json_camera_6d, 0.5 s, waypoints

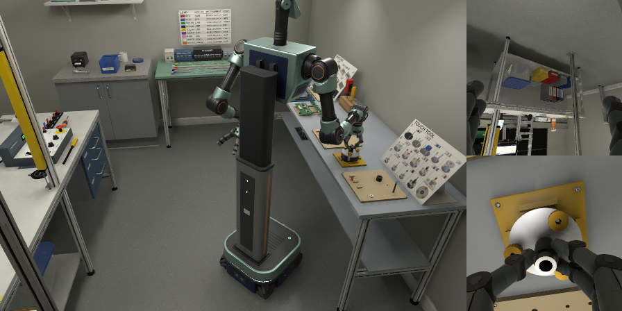R 698 -50 1965, 1 84 54, -100 0 2, 16, tips 0 -17 145, 12 15 147, -12 16 146. L -43 -48 2086, -59 81 -6, 63 41 -66, 126, tips 0 75 145, 12 -74 147, -12 -74 147. Base. Camera 1964, -1 -84 -54
{"right": {"position": [0.698, -0.050, 1.965], "rotation": [-0.011, 0.545, -0.839, -1.000, 0.004, 0.016], "gripper": 0.016, "thumb": [0.000, -0.017, 0.145], "index": [0.012, 0.015, 0.147], "middle": [-0.012, 0.016, 0.146]}, "left": {"position": [-0.043, -0.048, 2.086], "rotation": [0.510, 0.424, 0.749, 0.627, 0.413, -0.660], "gripper": 0.126, "thumb": [0.000, 0.075, 0.145], "index": [0.012, -0.074, 0.147], "middle": [-0.012, -0.074, 0.147]}, "base": [0.000, 0.000, 0.000]}

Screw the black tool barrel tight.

{"right": {"position": [0.696, -0.050, 1.964], "rotation": [-0.918, 0.226, -0.327, -0.397, -0.495, 0.773], "gripper": 0.001, "thumb": [0.000, 0.000, 0.138], "index": [0.012, 0.002, 0.142], "middle": [-0.012, 0.004, 0.142]}, "left": {"position": [-0.043, -0.049, 2.087], "rotation": [0.510, 0.423, 0.749, 0.627, 0.413, -0.660], "gripper": 0.126, "thumb": [0.000, 0.075, 0.145], "index": [0.012, -0.074, 0.147], "middle": [-0.012, -0.074, 0.147]}, "base": [0.000, 0.000, 0.000]}
